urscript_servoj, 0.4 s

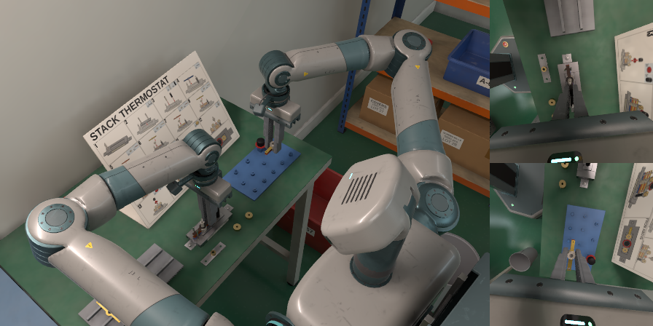R joints 110 52 -97 118 -75 92 -32, 517 -265 104, 0 0 -100, 99 13 0, 18. L joints 103 17 -97 112 100 -83 11, 495 -5 38, 0 0 -100, 99 13 0, 9. Torso joints 554. Base. Camera -79 407 1026, 49 -46 -74, -69 -72 -1
servoj([1.9247, 0.9034, -1.7005, 2.0522, -1.3094, 1.6043, -0.5587]) # right
rq_move(219) # right
servoj([1.7895, 0.2928, -1.6906, 1.9509, 1.7453, -1.4433, 0.1890]) # left
rq_move(237) # left
set_torso([0.554])
set_base([0.000, 0.000, 0.0000])

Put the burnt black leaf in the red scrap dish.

rq_move(236) # right
servoj([1.8275, 0.2970, -1.6545, 1.9392, 1.7968, -1.4771, 0.1759]) # left
rq_move(240) # left
set_base([0.000, 0.000, 0.0003])
